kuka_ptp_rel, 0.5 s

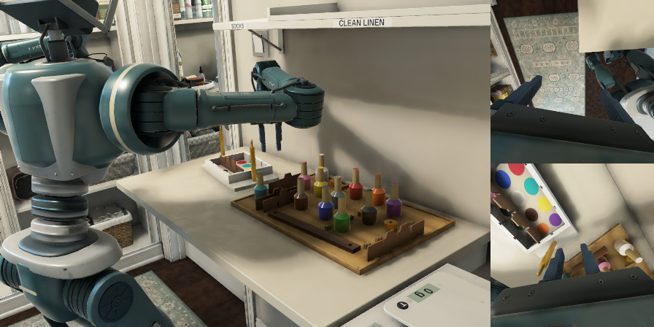R joints 82 47 -78 96 -95 97 10, 486 -233 107, 0 0 -100, 62 -78 0, 32. L joints 145 74 -119 133 -63 98 -162, 290 282 231, 0 0 -100, -64 -77 0, 110. Torso joints 403. Base. Camera -594 -876 483, 78 53 -32, 54 -84 -8

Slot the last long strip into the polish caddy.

R: PTP_REL {A1 -1.99, A2 18.52, A3 2.79, A4 6.75, A5 2.08, A6 -0.15, A7 3.00}
